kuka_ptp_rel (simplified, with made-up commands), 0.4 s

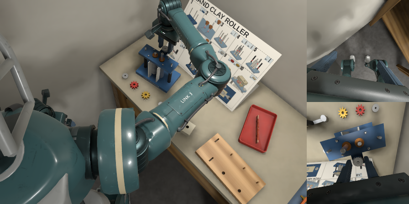R joints 74 52 -77 73 -99 88 -117, 538 -380 160, 0 0 -100, 69 73 0, 34. L joints -2 9 -42 121 1 -105 31, 295 62 21, 17 -3 -99, -21 -98 -1, 110. Torso joints 419. Base. Camera -110 -255 981, 44 -6 -89, -8 -100 3

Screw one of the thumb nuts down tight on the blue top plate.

R: PTP_REL {A1 -0.12, A2 0.01, A3 0.20, A4 0.07, A5 -0.11, A6 0.05, A7 -0.93}
R: GRIP(21.8)
